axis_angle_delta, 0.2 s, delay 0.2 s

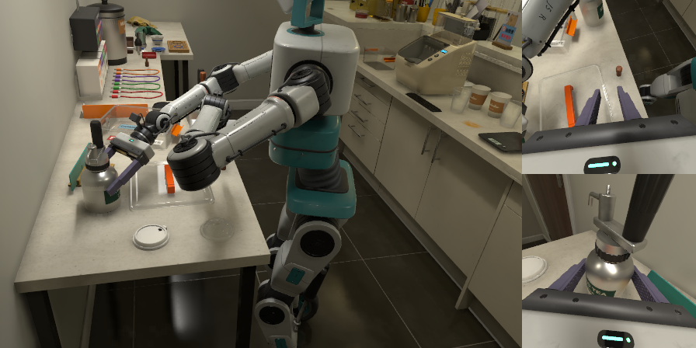R 598 193 874, 42 79 -45, 88 -48 0, 99. L 312 10 914, 13 -57 -81, -97 -23 0, 40. Base. Camera 73 1150 1521, 6 -86 -50, -99 -11 7

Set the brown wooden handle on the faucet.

right position: 0.0 0.0 0.0; rotation: -0.99 -0.06 -0.12 0.2; gripper: 8.9
left position: -1.9 -7.6 -2.6; rotation: -0.97 -0.25 -0.02 7.0
base: 0.0 0.0 0.0
